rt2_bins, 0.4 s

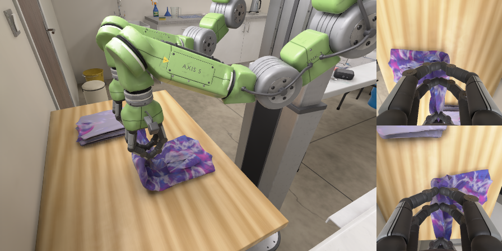R 425 -30 157, -3 0 -100, -99 -13 3, 0, tips 19 -7 144, 18 7 144, -18 7 143, -18 -7 143. L 402 125 157, -3 0 -100, 99 13 -3, 0, tips 18 7 144, 18 -3 142, -18 -5 143, -18 5 143. Base. Camera 439 542 518, -27 -78 -57, -95 32 1

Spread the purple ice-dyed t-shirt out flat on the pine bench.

0 130 128 127 128 129 128 255 128 128 128 128 128 128 128 128 128 128 128 128 130 128 127 128 129 128 255 128 128 128 128 128 128 128 128 128 128 128 128 129 128 128
